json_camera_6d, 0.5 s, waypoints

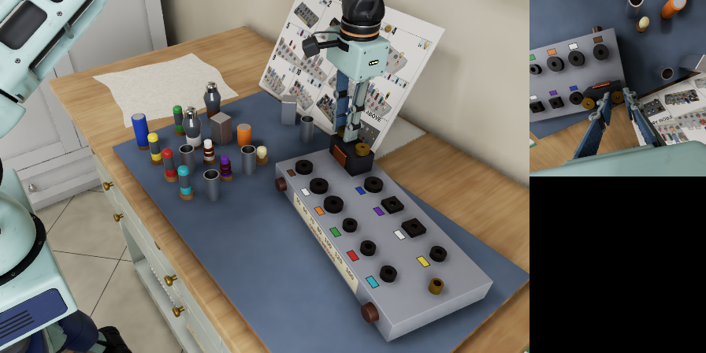R 154 -97 824, 0 75 66, -43 -60 68, 26. Base. Camera 600, 0 -75 -66
{"arm": {"position": [0.154, -0.097, 0.824], "rotation": [-0.902, 0.286, -0.323, -0.431, -0.596, 0.677], "gripper": 0.026}, "base": [0.000, 0.000, 0.000]}

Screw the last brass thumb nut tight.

{"arm": {"position": [0.153, -0.098, 0.823], "rotation": [-0.902, 0.286, -0.323, -0.431, -0.596, 0.677], "gripper": 0.038}, "base": [0.000, 0.000, 0.000]}
